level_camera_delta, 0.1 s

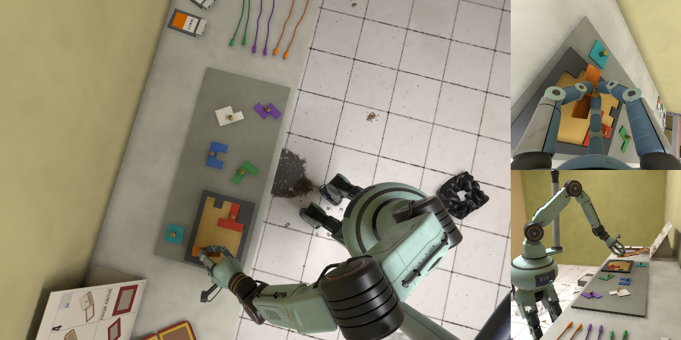R -159 932 -174, -68 62 38, 16 -38 91, 11, tips 0 -14 147, 10 5 146, -13 8 147. Camera 1023, 0 100 10, 100 0 0

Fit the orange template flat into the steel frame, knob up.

R512512479500517500489t500506497i494497497m508494496
